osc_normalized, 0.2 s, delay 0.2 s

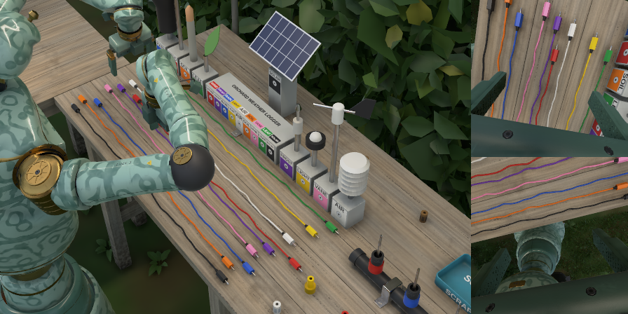R 375 -170 1107, 0 0 -100, 0 -100 0, 110. L 494 246 1024, 2 22 -98, 100 5 3, 110. Base. Camera -156 -1310 2279, 38 60 -71, 82 -56 -3

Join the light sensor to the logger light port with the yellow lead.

[0.000, 0.000, 0.000, 0.000, 0.000, 0.000, -1.00, 0.001, 0.104, 0.018, 0.128, 0.019, -0.014, -1.00, 0.000, 0.000, 0.000]
